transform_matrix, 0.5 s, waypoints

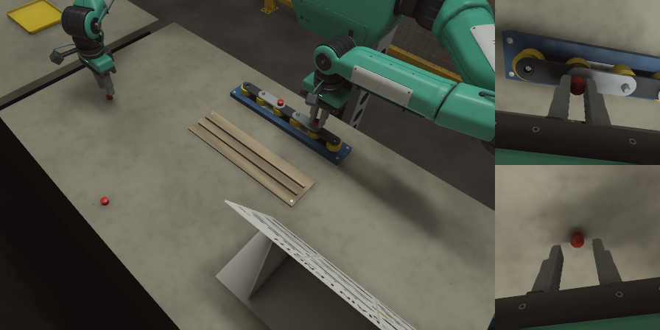R 668 -406 42, 0 0 -100, 0 -100 0, 36. L 368 148 75, -1 -1 -100, 0 -100 1, 17. Base. Camera 987 446 742, -45 -40 -80, -68 73 2
right matrix: 1.000 0.001 0.004 0.668 0.001 -1.000 -0.003 -0.406 0.004 0.003 -1.000 0.042; gripper: 0.036
left matrix: 1.000 0.001 -0.007 0.368 0.001 -1.000 -0.006 0.148 -0.007 0.006 -1.000 0.075; gripper: 0.017
base: 0.000 0.000 0.000

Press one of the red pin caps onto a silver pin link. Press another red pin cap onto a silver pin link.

right matrix: 1.000 0.001 0.004 0.668 0.001 -1.000 -0.003 -0.405 0.004 0.003 -1.000 0.016
left matrix: 1.000 0.001 -0.007 0.368 0.001 -1.000 -0.008 0.148 -0.007 0.008 -1.000 0.070; gripper: 0.008
